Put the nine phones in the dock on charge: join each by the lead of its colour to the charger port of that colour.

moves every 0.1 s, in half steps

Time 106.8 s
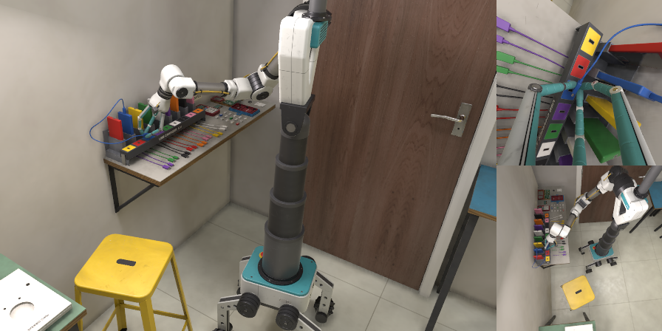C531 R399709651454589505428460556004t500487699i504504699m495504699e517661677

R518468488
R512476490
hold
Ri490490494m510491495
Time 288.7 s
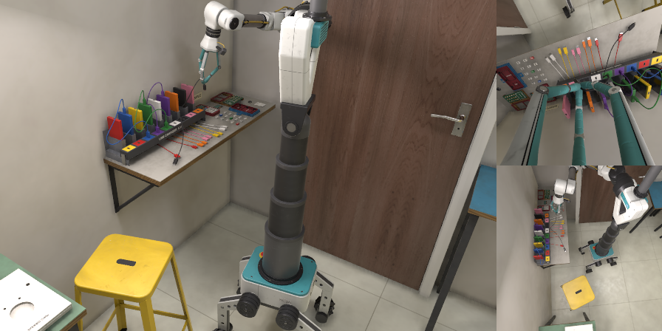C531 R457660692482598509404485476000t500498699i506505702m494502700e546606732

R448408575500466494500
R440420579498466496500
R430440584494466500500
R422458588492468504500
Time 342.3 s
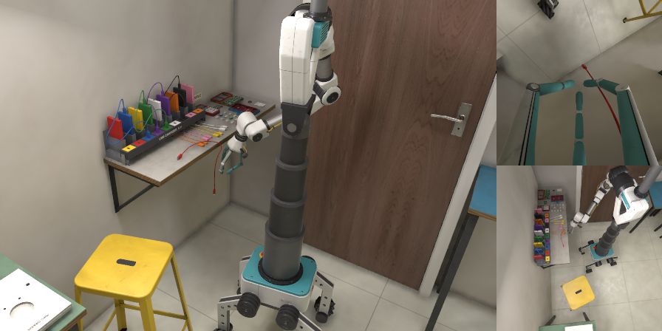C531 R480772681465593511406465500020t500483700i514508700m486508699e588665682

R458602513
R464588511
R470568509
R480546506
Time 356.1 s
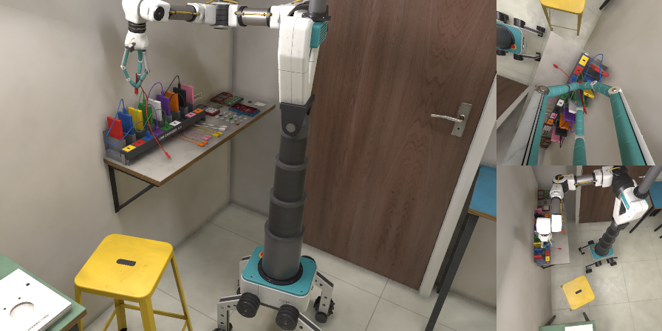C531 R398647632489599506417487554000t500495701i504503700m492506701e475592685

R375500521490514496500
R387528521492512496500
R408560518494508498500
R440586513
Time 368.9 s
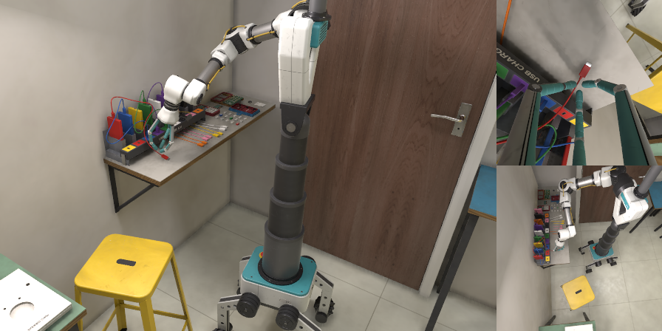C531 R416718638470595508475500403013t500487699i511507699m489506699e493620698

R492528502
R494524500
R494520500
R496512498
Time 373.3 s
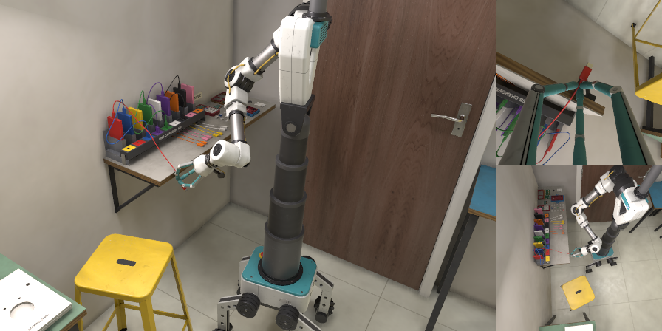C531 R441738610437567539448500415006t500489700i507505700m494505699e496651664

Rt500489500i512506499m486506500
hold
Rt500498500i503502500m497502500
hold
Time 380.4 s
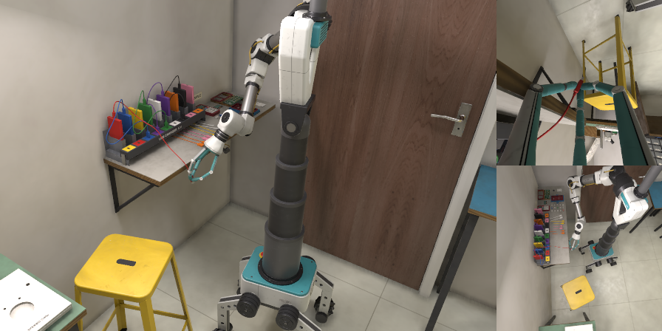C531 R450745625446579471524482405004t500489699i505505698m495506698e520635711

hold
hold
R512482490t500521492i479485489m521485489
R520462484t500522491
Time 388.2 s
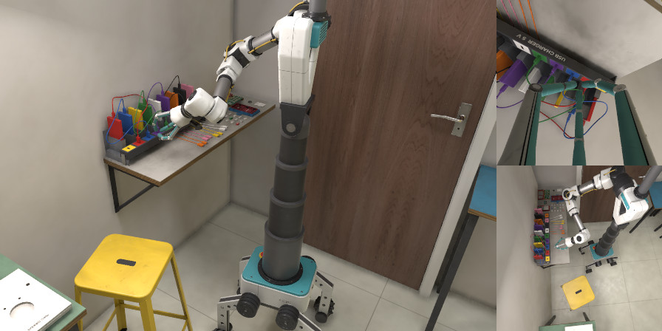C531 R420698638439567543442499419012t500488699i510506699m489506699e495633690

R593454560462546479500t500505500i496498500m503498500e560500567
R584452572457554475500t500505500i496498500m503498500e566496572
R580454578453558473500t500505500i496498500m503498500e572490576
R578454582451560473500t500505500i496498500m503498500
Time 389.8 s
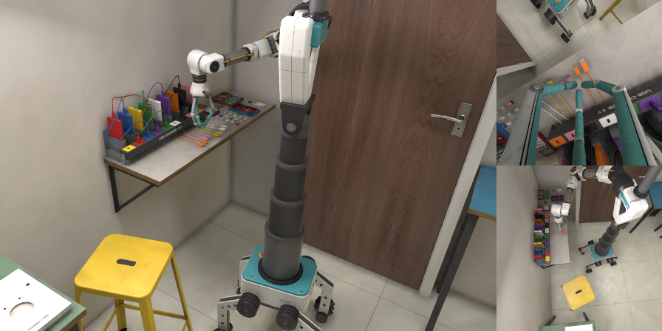C531 R454712678501600499400501501011t500488700i510506700m490506700e534629720

R494552504
R498528500
hold
hold
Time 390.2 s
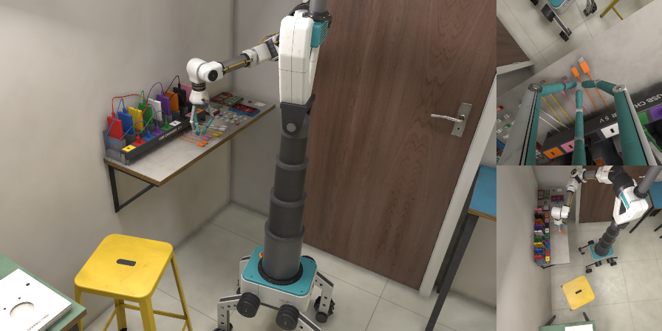C531 R453719679501600500400501501012t500487699i510506700m489506700e534632719

hold
R500516498
R500534496500500502500e500506496
R500542496
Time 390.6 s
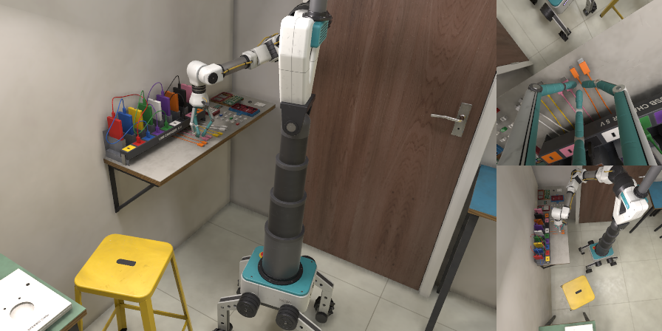C531 R453722679500600500400500501012t500487699i510506700m489506700e534633718

R500540498
R502534496
R502528496
R502518496
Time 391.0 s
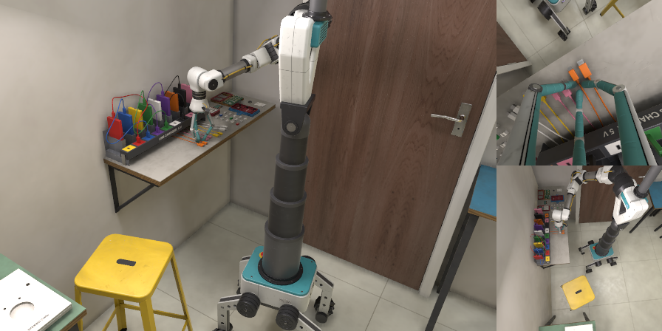C531 R453728678500600500400500501012t500487699i510506700m489506699e534634717

hold
Ri501501500
Rt500502500i498499500m503499500
Rt500504500i496498500m504498500
hold
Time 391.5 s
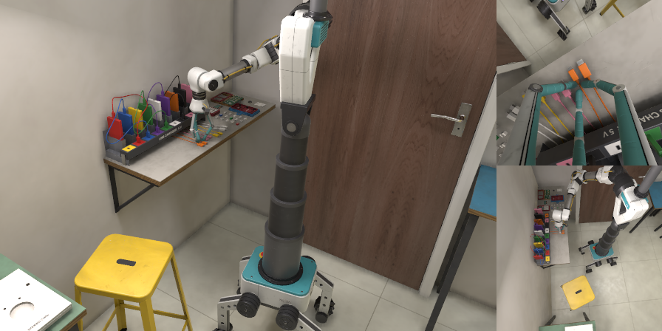C531 R453728678499600500400499501009t500489699i509505699m491505699e534635717

Rt500504500i496498500m504498500
Rt500504500i496498500m504498500
Rt500505500m504498500
Rt500505500i495498500m505498500
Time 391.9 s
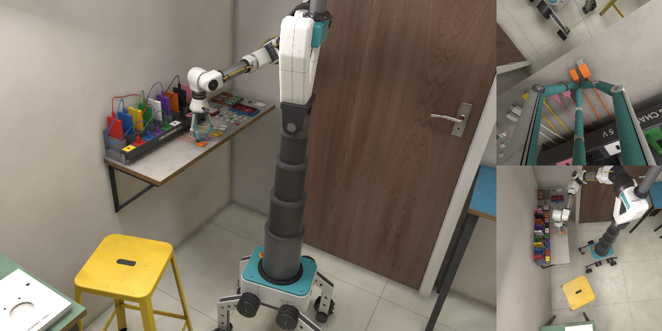C531 R453728678499600500400499501003t500492700i508504700m493503700e534635717

Rt500505500i495498500m505498500
Rt500506500i494497500m506498500
Rt500507499m506497499
Rt500508499i493496499m507497499
Rt500507497i493496497m507496497
Rt500510496i489493495m511494495
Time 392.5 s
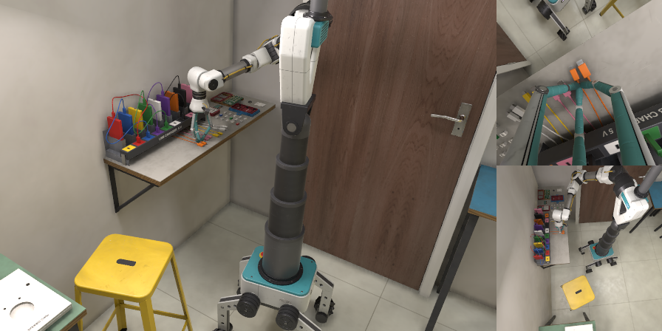C531 R453728678499600500400499501001t500494701i507504701m495503701e534635717

R506498496i488493495
R512488494
R516478490
R516470488t500509497i490494496m509494496
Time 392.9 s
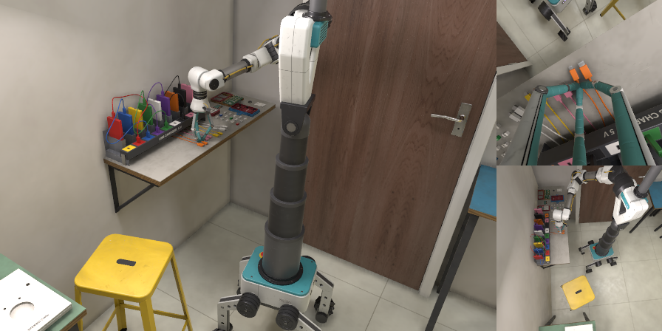C531 R454727678500600500400500501000t500495700i507504701m496503700e535634717

R512476490t500508498m508495497
hold
Rt500508497
hold
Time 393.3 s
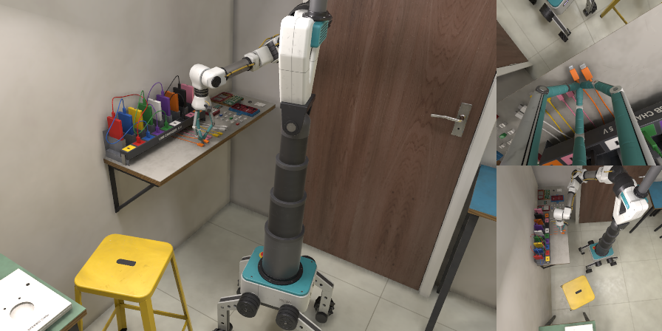C531 R456724677500600500400500501000t500495701i507505701m495503701e536633718

hold
hold
hold
R488494486500504500500
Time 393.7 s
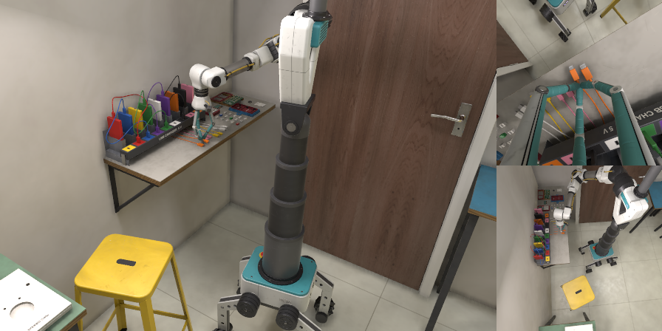C531 R456724677500600500400500501000t500495701i507505701m495503701e536633718

R473490469500510500500
R453486449500520500500
R440484433500526498500
R432486420502528500500
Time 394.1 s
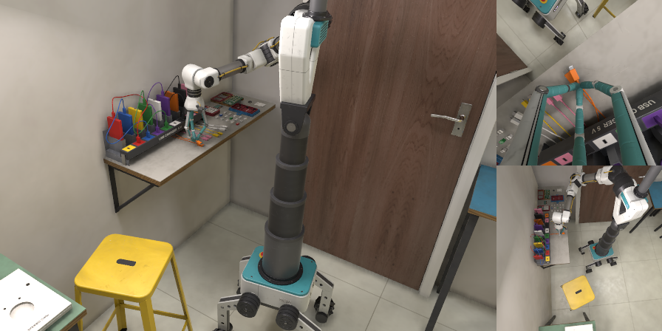C531 R448722669500600500401500513000t500495701i507505701m495503701e529636714

R430488414502530500500
R432490410502530500500e425524436
R436494408500530500500e428522434
R444498405500526502500e436520432
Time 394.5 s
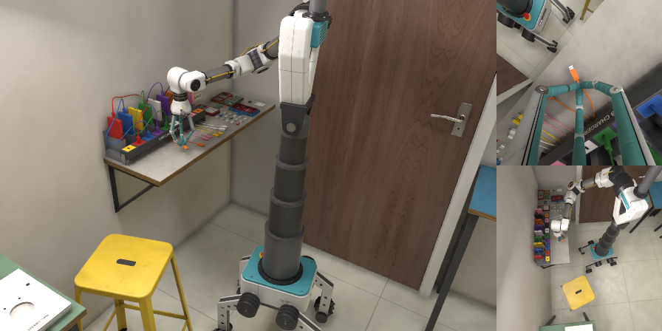C531 R437721656500600500404500528000t500495701i507505701m495503701e515641702

R458502405502522504500e448522435
R488506412506506508500
R522510424508490510500
R553514441510474512500
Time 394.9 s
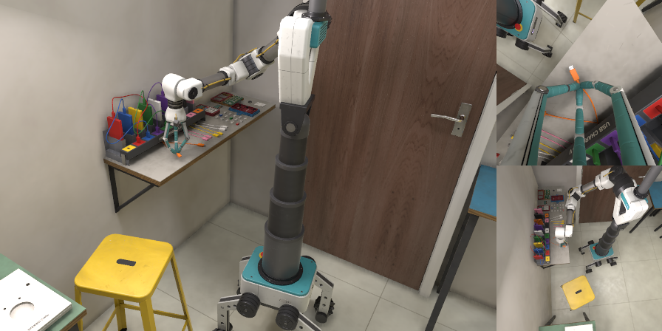C531 R433722642497600503406497533000t500495701i507505701m495503701e509645693

R573516458512466514500
R577518470516464516500
R571518474518470520500
R561520473519476524500
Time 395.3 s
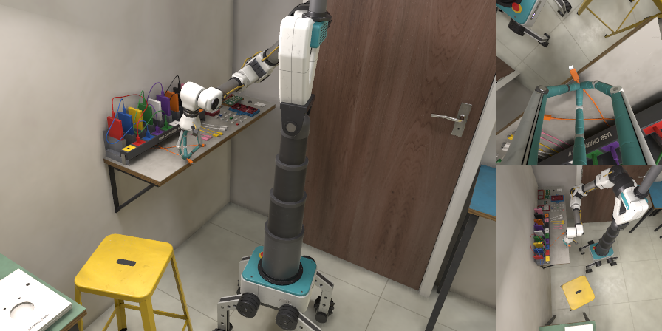C531 R445726636485598511402484512000t500495701i507505701m495503701e516648695

R555522475521482529500
R551524475523486533500e538526495
R547526475525490537500e536530489
R543528475525492541500
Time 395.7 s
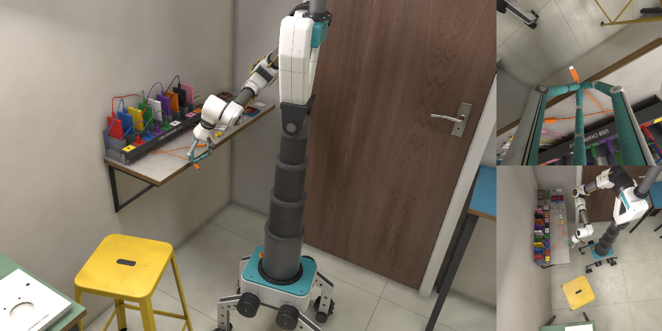C531 R451729633468593521406467502000t500495701i507505701m495503701e522653694

R537532477525492541500
R524532485523494537500
R510530492519496532500
R502520496
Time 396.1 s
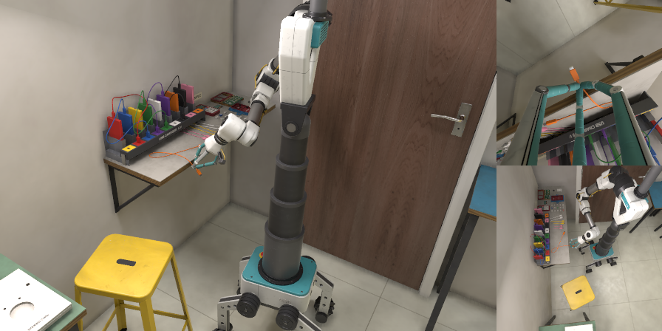C531 R454734631447579532416447492000t500495701i507505701m495503701e527659689

R500510498506500512500
hold
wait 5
R500498500
hold
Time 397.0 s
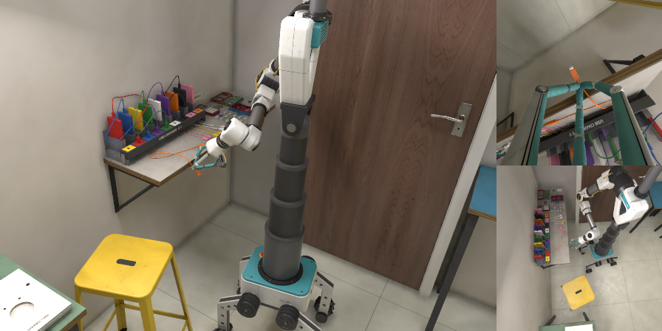C531 R454735631445577533418444492000t500495701i507505701m495503701e528660688

hold
hold
Rt500506498i492495497m507495497
Rt500499498i498498498m501499498
Rt500492499i504502499m494503499
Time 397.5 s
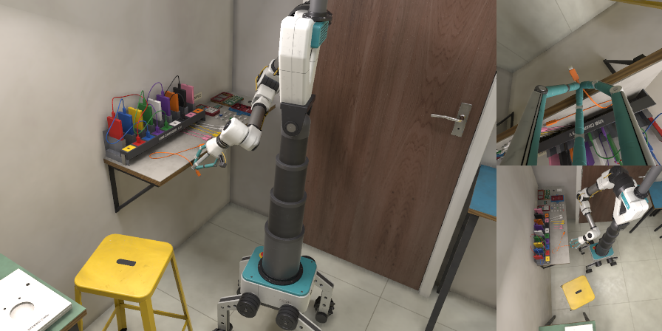C531 R454735632445577533418444492001t500494700i508504700m495503700e528660688

Rt500490499i506503499m491505499
Rt500491500i506504499m491506500
Rt500496500m495503500
Ri501501500m499500500
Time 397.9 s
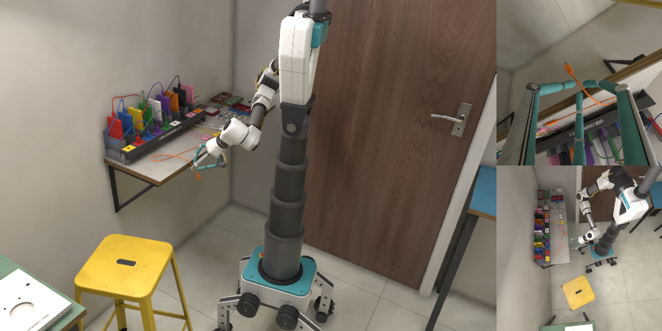C531 R454735632445577533418444492019t500484699i514508699m486508699e528660688

hold
hold
hold
hold
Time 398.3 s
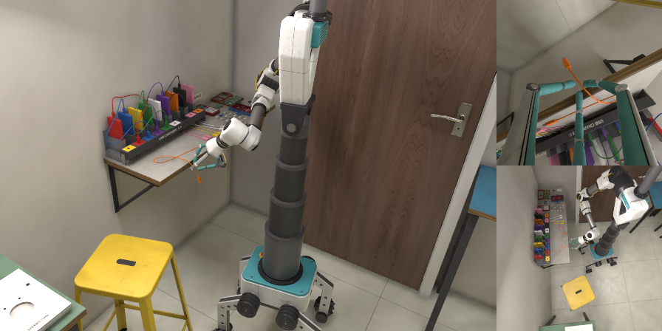C531 R454735632445577533418444492019t500484699i513508699m487508699e528660688

hold
hold
hold
hold
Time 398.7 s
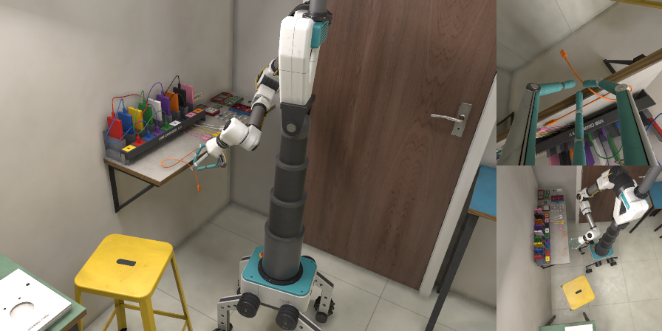C531 R454735632445577533418444492019t500484699i513508699m487508699e528660688

hold
hold
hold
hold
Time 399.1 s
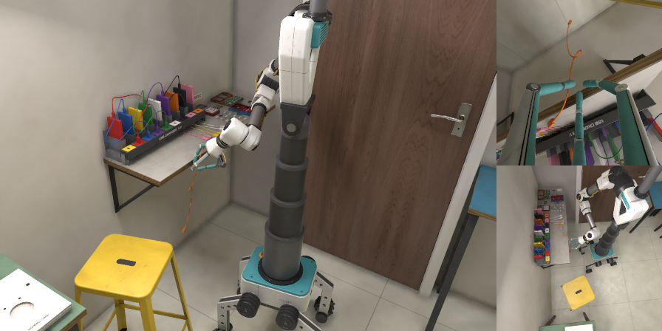C531 R454735632445577533418444492019t500484699i513508699m487507699e528660688

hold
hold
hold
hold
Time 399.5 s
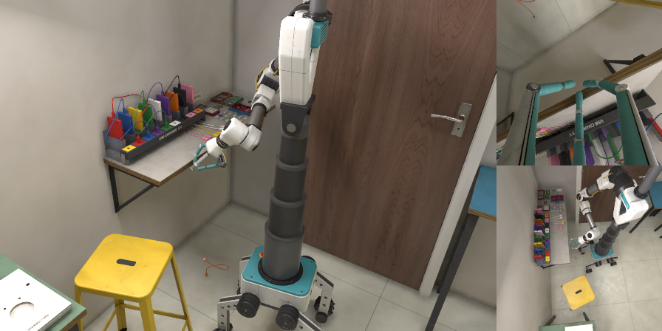C531 R454735632445577533418444492019t500484699i513508699m487507699e528660688

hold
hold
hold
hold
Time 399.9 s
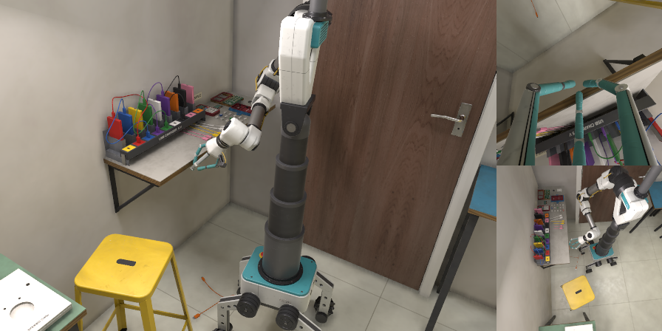C531 R454735632445577533418444492019t500484699i513508699m487507699e528660688

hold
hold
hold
R512488492
R524476487500502498500t500497500i503501500m497502500e502498504
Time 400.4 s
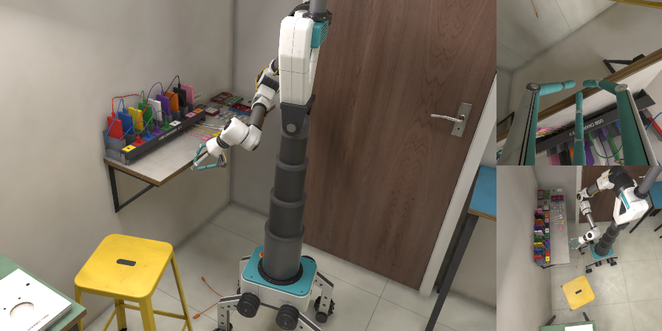C531 R455734631445577533418444492019t500484699i513508699m487507699e528660688

R536462489490510488500t500495500i505503500m495503500
R540454497481520478500t500495500
R538452511469532467500
R534454519463538463500
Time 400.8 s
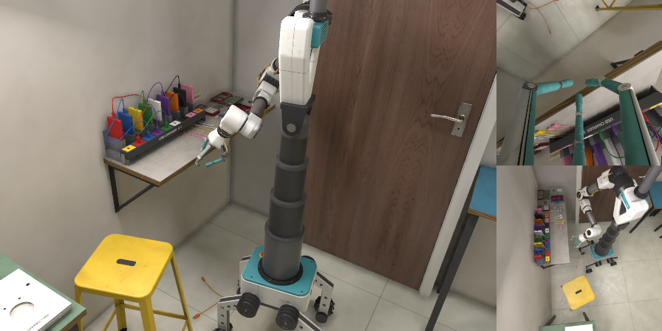C531 R462728631459587529411455509030t500479699i518511700m482510699e530660690

R529456527459542459500e519480540
R529460527457542457500e517476542
R527462529461540459500
R525466525465536463500
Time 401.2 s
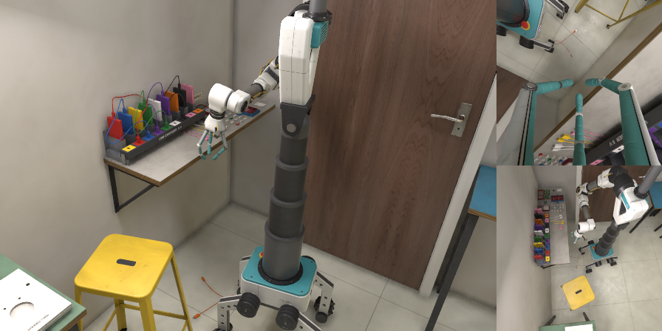C531 R468723635486598513409483538030t500478699i518511700m482510699e533656697

R522472519471530469500
R518478514477522477500
R512486506486514486500
R506492502
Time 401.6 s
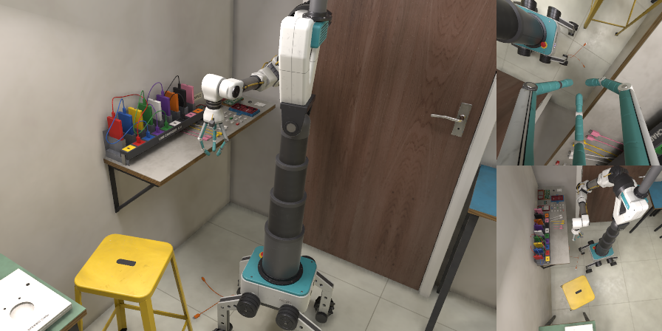C531 R472719637500600501414500551030t500478699i518511700m482510699e536654701

hold
hold
hold
B497501500
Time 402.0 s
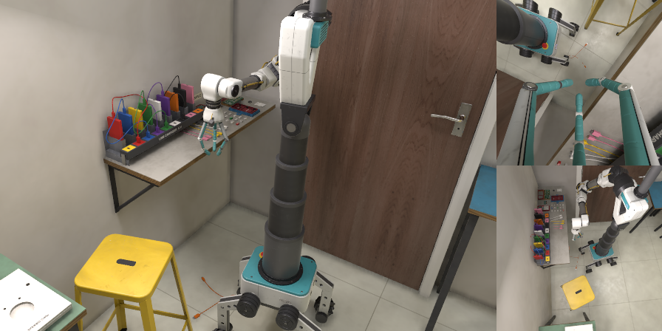C531 R472719637500600500414500551030t500478699i518511700m482510699e536654701

B486503500
B472506500
B459508499
B449511499
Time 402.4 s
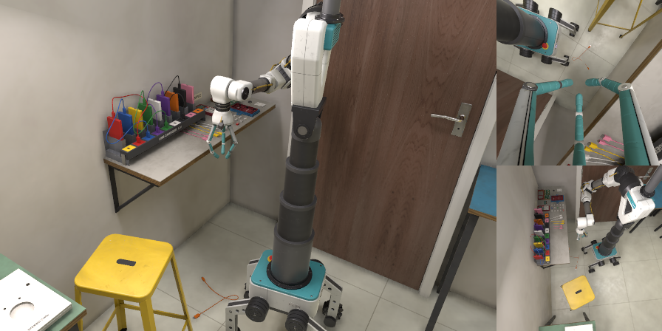C531 R484719630501600500414500551030t500478699i518511700m482510699e545654695

B443512499
B442512499
B445511499
B452510499
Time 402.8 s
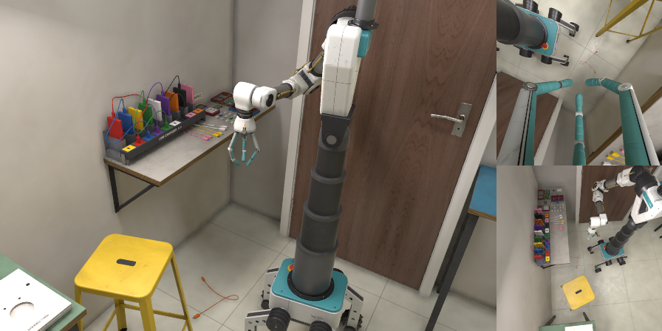C531 R506719617500600501414500551030t500478699i518511700m482510699e567654682

B462507499
B476504499
B490502500
hold
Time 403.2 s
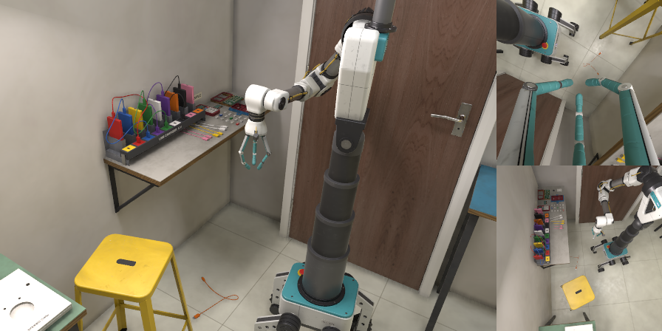C531 R514719613500600501414500552030t500478699i518511700m482510699e578654676

hold
hold
hold
hold
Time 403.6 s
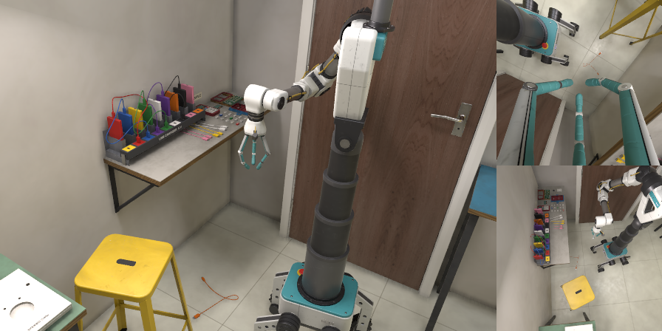C531 R513719613500600500414500552030t500478699i518511700m482510699e577654676

hold
hold
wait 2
R500500498
R500506498e508514498
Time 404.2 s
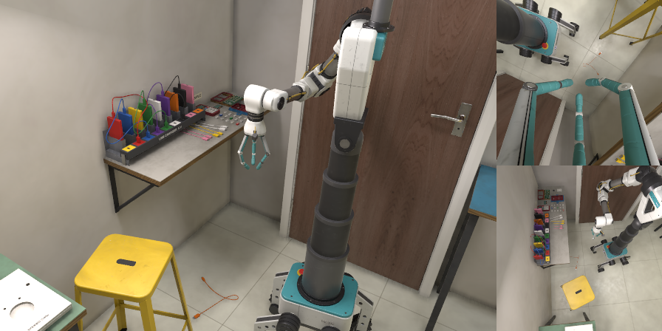C531 R513719613500600500414500552030t500478699i518511700m482510699e577654676

R502516498e512530492
R502528498e514544490
R502538498e514554488
R502550498e514562488
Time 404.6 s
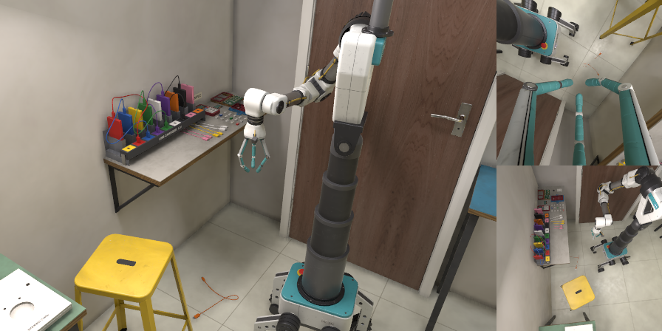C531 R513724613500600500414500552030t500478699i518511700m482510699e579660674

R502560498e516568488
R502566498e516570488
R500560498e512568490
R500558496e510566490
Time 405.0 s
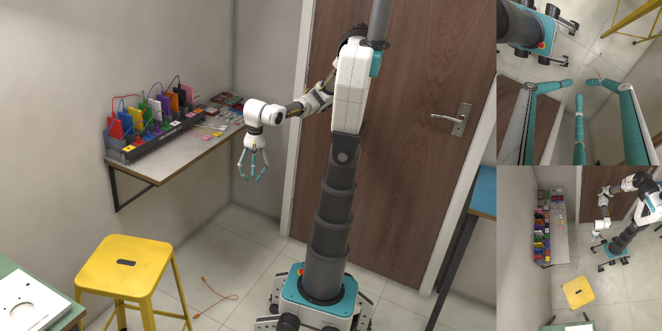C531 R513735613501600500414500552030t500478699i518511700m482510699e581672672

R500552498e508562494
R502552498e508560494
R502550498e508558496
R502552498e508558494
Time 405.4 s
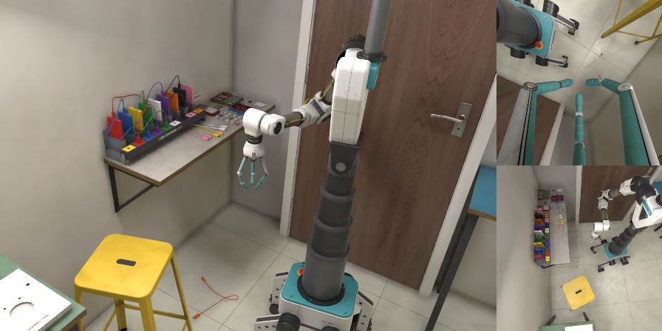C531 R513744613501600500414500552030t500478699i518511700m482510699e582683670

R502550498e506558496
R502552498e506560494
R500550496e506560496
R500550496e504560496
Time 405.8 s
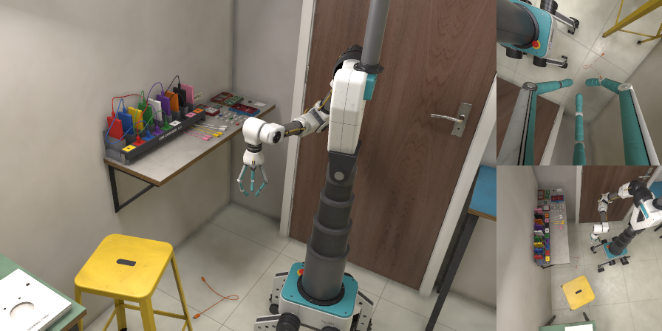C531 R513752613501600500414500552030t500478699i518511700m482510699e583693669

R500550498e504562496
R502554498e506564494
R502554498e506564494
R502554498e506564494
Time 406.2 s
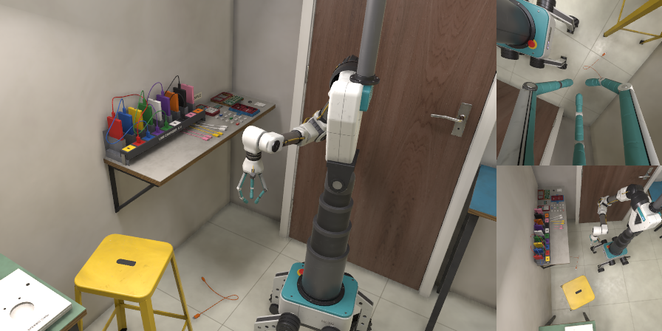C531 R513762613501600500414500552030t500478699i518511700m482510699e583704668

R502552498e504564494
R502552498500500500500e506564494
R500552498e506564494
R500552498e504564492
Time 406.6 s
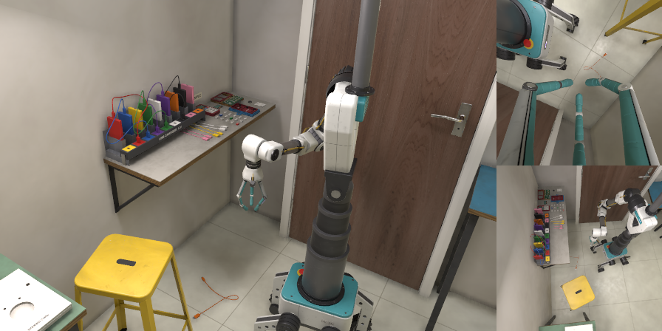C531 R513771613501600500414500552030t500478699i518511700m482510699e584715666

R502552498e506566492
R502552498e506568490
R500548498e506568488
R500540498e504566488
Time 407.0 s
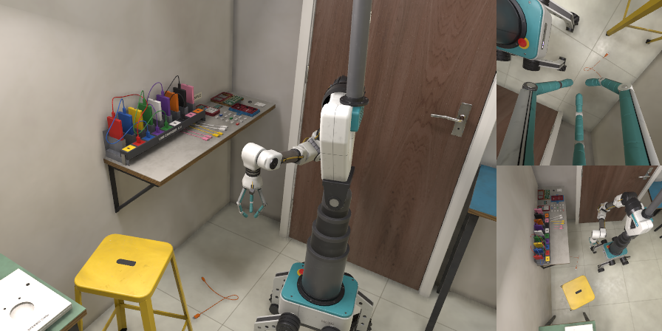C531 R513779613501600500414501552030t500478699i518511700m482510699e585726665

R500530500e504556486
R500518500e506542486
Re506522486
hold
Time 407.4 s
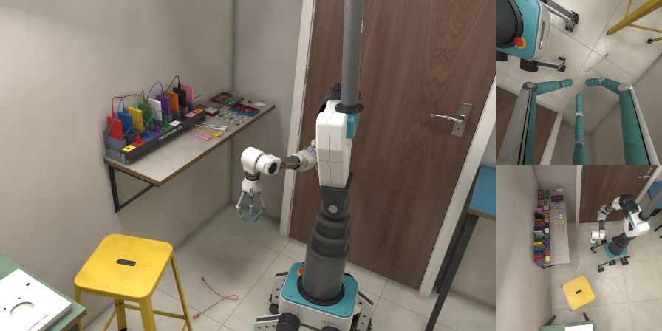C531 R513784613501600500414500552030t500478699i518511700m482510699e586734662

R500500498
hold
hold
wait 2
R502506498e506512494
